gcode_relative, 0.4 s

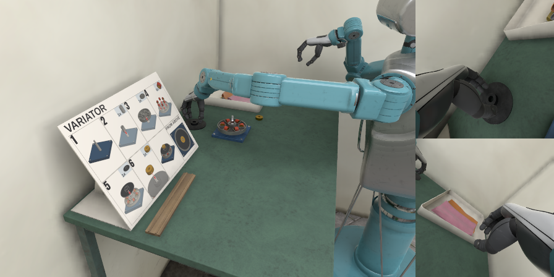R 533 -170 204, 34 5 -94, 93 15 35, 24, tips 15 27 124, 21 66 125, 4 66 125. L 748 316 30, 0 0 -100, -100 1 0, 45, tips 15 -17 124, 21 -77 125, 4 -77 125. Base. Camera -22 1084 565, 58 -64 -50, -74 -67 0

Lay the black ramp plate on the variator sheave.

T2 G91 G1 X0.0 Y0.1 Z-5.6 A0.0 B0.0 C0.0 S37.1
T2 M100 (thumb) 0.2 -9.1 -0.9
T2 M100 (index) -0.2 5.7 -1.0
T2 M100 (middle) 0.8 5.5 -1.0
